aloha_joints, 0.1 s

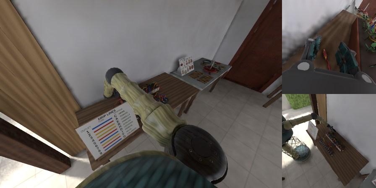R joints 94 10 3 58 -90 -63 -39, 919 -547 74, 12 -90 -43, -99 -13 -1, 56. Torso joints 800. Base. Head -45 42. Camera 110 -61 856, 52 -53 -67, -71 -70 0
[1.635, 0.175, 0.051, 1.017, -1.579, -1.092, -0.684, 0.50, 0.800, 0.000, 0.000, 0.000, -0.792, 0.727]

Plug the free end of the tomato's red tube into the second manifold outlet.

[1.606, 0.164, 0.042, 0.987, -1.577, -1.110, -0.680, 0.50, 0.801, 0.000, 0.000, 0.000, -0.790, 0.727]
